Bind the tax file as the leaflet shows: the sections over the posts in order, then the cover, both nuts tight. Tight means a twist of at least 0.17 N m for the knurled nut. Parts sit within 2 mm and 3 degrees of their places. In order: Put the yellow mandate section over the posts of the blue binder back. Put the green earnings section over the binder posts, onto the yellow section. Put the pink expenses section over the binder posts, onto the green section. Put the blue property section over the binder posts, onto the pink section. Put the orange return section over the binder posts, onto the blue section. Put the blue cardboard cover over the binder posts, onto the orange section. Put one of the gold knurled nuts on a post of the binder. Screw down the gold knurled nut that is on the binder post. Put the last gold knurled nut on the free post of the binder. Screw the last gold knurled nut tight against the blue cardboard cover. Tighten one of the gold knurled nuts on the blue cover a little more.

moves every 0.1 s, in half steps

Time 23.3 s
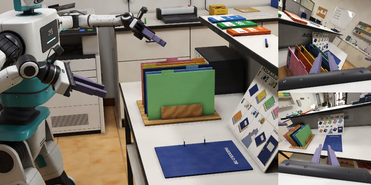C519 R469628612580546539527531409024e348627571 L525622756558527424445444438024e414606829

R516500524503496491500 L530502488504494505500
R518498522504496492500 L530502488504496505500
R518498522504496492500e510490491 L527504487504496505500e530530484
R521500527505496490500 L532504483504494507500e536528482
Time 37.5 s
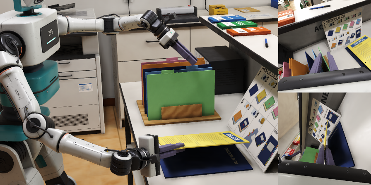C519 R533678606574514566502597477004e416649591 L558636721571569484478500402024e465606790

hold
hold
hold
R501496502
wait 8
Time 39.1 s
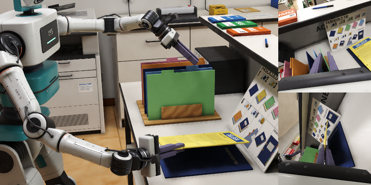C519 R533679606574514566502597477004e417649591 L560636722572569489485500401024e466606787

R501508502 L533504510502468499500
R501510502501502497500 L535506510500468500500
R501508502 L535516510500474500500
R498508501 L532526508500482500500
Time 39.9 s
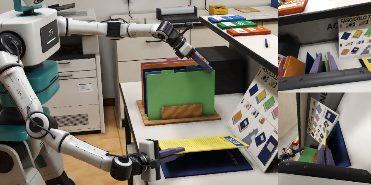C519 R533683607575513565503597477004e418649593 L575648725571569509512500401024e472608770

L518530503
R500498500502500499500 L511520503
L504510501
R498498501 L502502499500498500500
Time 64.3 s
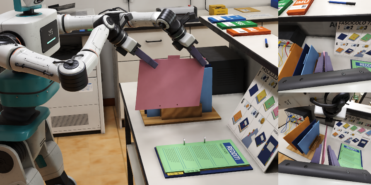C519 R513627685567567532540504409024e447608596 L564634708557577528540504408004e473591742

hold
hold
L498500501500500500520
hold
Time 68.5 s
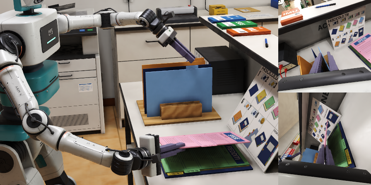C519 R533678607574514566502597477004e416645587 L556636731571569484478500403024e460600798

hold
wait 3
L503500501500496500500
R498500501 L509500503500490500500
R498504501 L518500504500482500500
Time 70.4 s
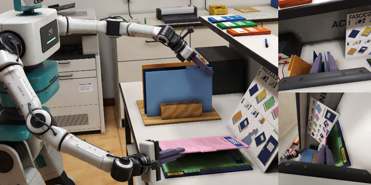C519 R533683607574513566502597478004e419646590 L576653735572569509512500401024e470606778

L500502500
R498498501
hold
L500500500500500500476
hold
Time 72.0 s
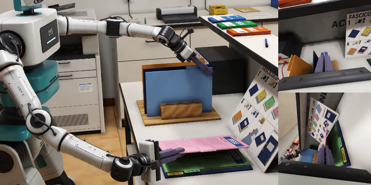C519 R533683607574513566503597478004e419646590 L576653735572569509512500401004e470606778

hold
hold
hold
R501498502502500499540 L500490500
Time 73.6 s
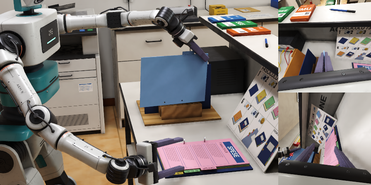C519 R531678594575515564500597478085e420642586 L567632712563574525536501407004e474593753

R479464499495506510500 L481516468501492510500
R476464510495508510500 L487512479501496508500
R471462514496508512460 L490508482500496506500
R465458522495510516460 L494504489499498504500
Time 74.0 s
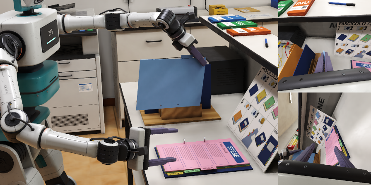C519 R525670596577525558489596474085e403641575 L565634708558577528540503408004e474592743

R458454531494512519460 L497500497
R453450537492512521500 L498500501499500503500
R450446540491512524500 L498500501
R449444542490512522460
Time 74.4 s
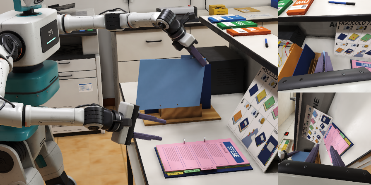C519 R514659604577542547470590469045e390622562 L564634708557577528540504408004e473592742

R450446548487508519477
R459448554484502514500
R470452556478492503500
R481458559475484495500
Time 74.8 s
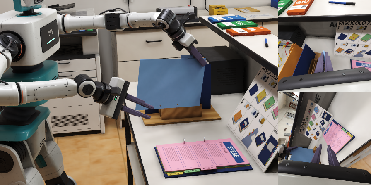C519 R506648616574553541466583455024e387608558 L564634708557577528540503408004e474592742

R487460563474480492500
R490460564472480490500
R492460564472478490500
R490460564472478490500
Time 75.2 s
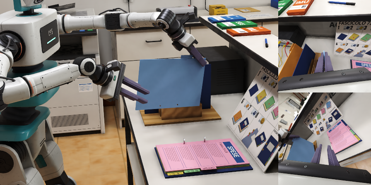C519 R504639630572557541480572434024e393610559 L564634708557577528540503408004e474592742

R490462564472478490500
R489462563472478490500
R489460563472478490500
R490460564472478490500
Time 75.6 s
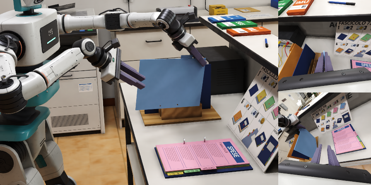C519 R501630644570560539498556417024e405611563 L564634708557577528540503408004e474592742

R492462564472478490500
R490462564472478490500e571482529
R489460563471478489500
R489460563471478489500
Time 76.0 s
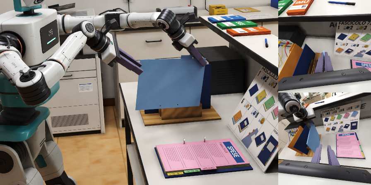C519 R499622658568563537516536408024e421608569 L564634708557577528540504408004e474592742

R489462563472478490500
R491462562472480490500
R490462560472480492500
R491464556474480492500
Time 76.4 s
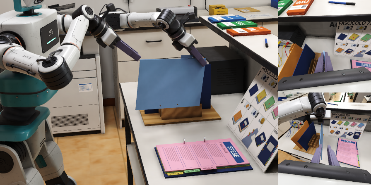C519 R497613672567566533533513407024e436600581 L564634708557577528540503408004e474592742

R494472544480484492500
R495482529485490494500
R497490516
R500496506498498501500
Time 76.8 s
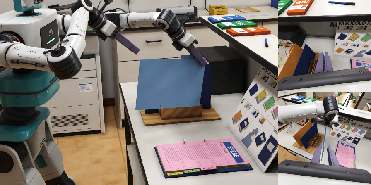C519 R496610677567567531539504408024e442595588 L564634708557577528540503408004e474592742

R501498502500498500500
hold
hold
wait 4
R499502498
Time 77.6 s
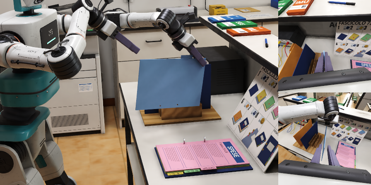C519 R496610677567567532540504408024e442595588 L564634708557577528540503408004e474592742

hold
hold
R505506503
R513514506
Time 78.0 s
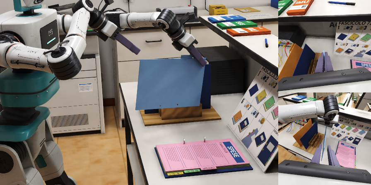C519 R497611678567567532540504408024e442595588 L564634708557577528540503408004e474592742

R525526513
R537536517
R547546520
R552550523
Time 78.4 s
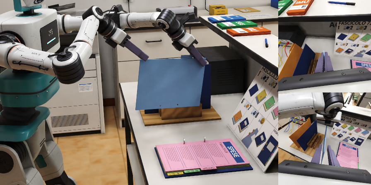C519 R506620682567567532540503408024e445600591 L564634708557577528540503408004e474592742

R547544520
R537536517
R525524511
R513512506
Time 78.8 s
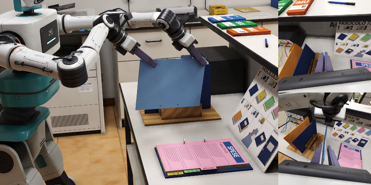C519 R513627685567567532540503408024e447604595 L564634708557577528540503408004e474592742

R504504501
hold
hold
R500500500500500500476
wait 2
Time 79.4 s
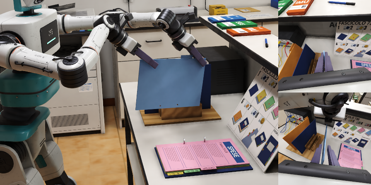C519 R513627685567567532540503408024e447605595 L564634708557577528540503408004e474592742

hold
hold
hold
L498500501500500500520
hold
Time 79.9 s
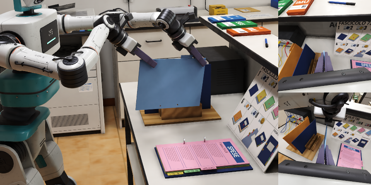C519 R513627685567567532540503408004e447605595 L564634708557577528540503408004e474592742

hold
hold
hold
hold
L499498498
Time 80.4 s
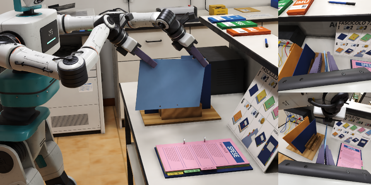C519 R513627685567567531540503408004e447605595 L564634708557577528540503408024e474592743

L497490497
L490476495
L481456494
L475438495501500497500
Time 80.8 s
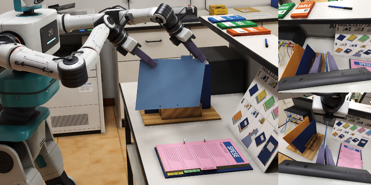C519 R513627685567567532540503408004e447605595 L561627707558577528540503408024e473590743

L476430510502500493500
R501500497502500499500 L481436532504502486500
R505504490506502500500 L490458560504508482500
R510512480511502503500 L497482581504514482500
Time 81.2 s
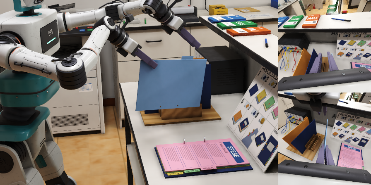C519 R514628683566567533539507408004e446605594 L558615716568569527536502407024e474586756

R518524465518504504500e467524458 L498508591503520489500
R525532448525506506500 L495528592501526496500
R527540436532506508500 L492542591500532500500
R533542432535508510500 L489548588499536503500
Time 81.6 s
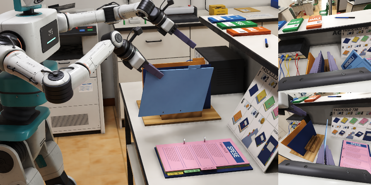C519 R519636672563563545535529411004e436613583 L556622736574566512515501401024e467592786

R534542430533508512500 L488550586499538504500
R532542431533508510500 L488550586499538504500
R529544427534510508500 L488546580499534504500
R524548427534510508500 L488540571499530504500
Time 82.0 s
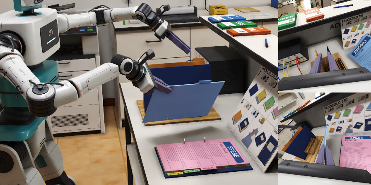C519 R526646656561554558527555421004e425620576 L554633754573568491487501401024e452598809

R517548425534512508500 L492530551499522504500
R514550422533514506500 L495520535499514503500
R512552420535514505500 L497510518
R510552421535514505500 L500504506500502500500
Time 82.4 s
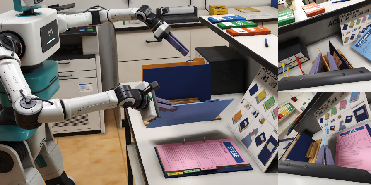C519 R529657639564540565517576437004e415629573 L553636761571569484478500402024e444599815

R508552422533514504500 L500500500
R508552422533512504500
R510552421535512505500
R510550423535514505500
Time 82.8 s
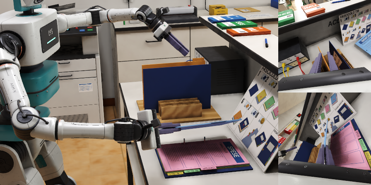C519 R531669621569525568509590458004e410640578 L553636761571569484478500403024e444599815

R510548427531514505500
R510542434527512504500
R507530451522510503500
R505518469515506501500
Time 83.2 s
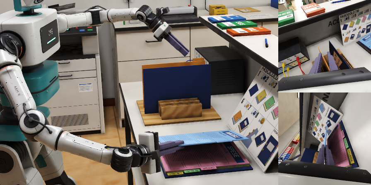C519 R533678608574514566503597476004e414645585 L553636761571569484478500403024e444599815

R501508485
R501502496
R500500500
R500498500502500499500
hold
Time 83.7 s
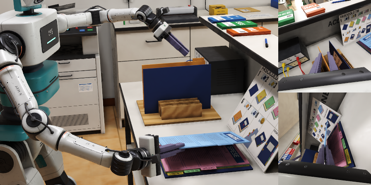C519 R533678607574514566503597477004e416645586 L553636761571569484478500403024e444599815

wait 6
R500496500
hold
hold
hold
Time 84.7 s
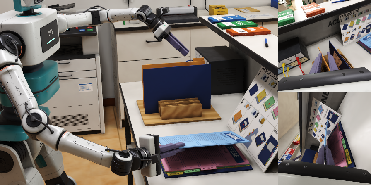C519 R533678607574514566502597477004e416645586 L553636761571569484478500403024e444599815

L504500501500496500500
R499500503 L509500503500490500500
R499504503502502499500 L518500504500482500500
R499506503 L526500508500476500500
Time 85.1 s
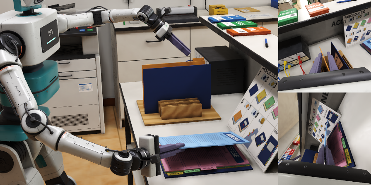C519 R533679607574514565502597477004e416645586 L556636761572569491488500401024e447600813

R498506501 L533502510500470500500
R498506501 L535506512502468499500
R500508500503500497500 L535516510502472499500
R500510500 L535528510500480500500
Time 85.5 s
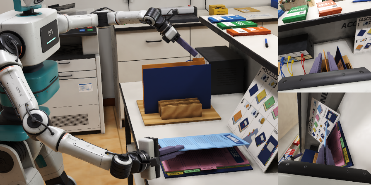C519 R533681607575513565503597478004e416646587 L563639764572569507509500400024e455600805

R501508502 L534540508500490500500
R500506500 L533546504e515508480
R498504501 L528548503e511510484
L525542505
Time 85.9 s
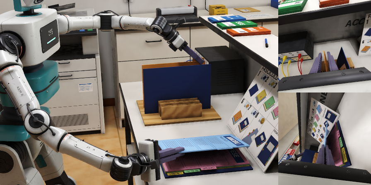C519 R533682607575512565503598478004e418646589 L570649765572569509512500401024e459603800

R499500503 L518532503
L511518503
L506508500
hold
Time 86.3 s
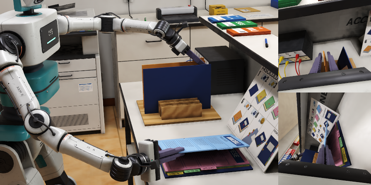C519 R533682607575512565503598478004e417646589 L573653765572569509512500401024e460605798

hold
L498500501500498500476
hold
hold
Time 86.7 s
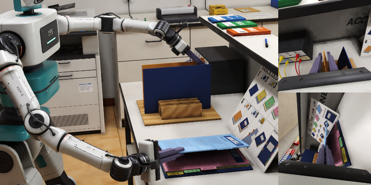C519 R533682607575512565503598478004e417646589 L573653765572569509513500401020e460605798

hold
hold
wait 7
L499500503
hold
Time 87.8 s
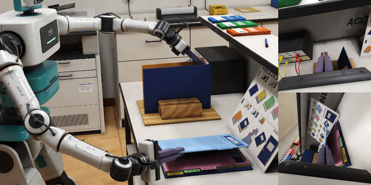C519 R533682607575512565503598478004e417646589 L573653765572569509513500401004e460605798

hold
hold
R501500502500500500540 L500490500
R499500503500500500540 L500478500
R499500503500500500540 L500454500
